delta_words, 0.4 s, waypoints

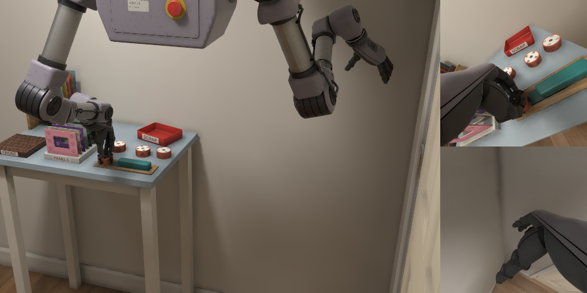R 464 475 1684, -1 88 48, 98 10 -17, 96, tips 15 -12 123, 26 105 124, 5 106 125, -16 106 122, -40 102 103. L -382 768 1704, -1 100 -1, -24 -1 -97, 34, tips 15 -22 124, 23 -71 125, 5 -71 125, -11 -40 66, -27 -38 59. Base. Camera 816, 0 40 92, 100 -1 0

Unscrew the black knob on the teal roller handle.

R right 0 L left 1 away 1 cw 47 tipright 1 open 1t499500500i500500500m500500500r500500500l500500500 B500500500
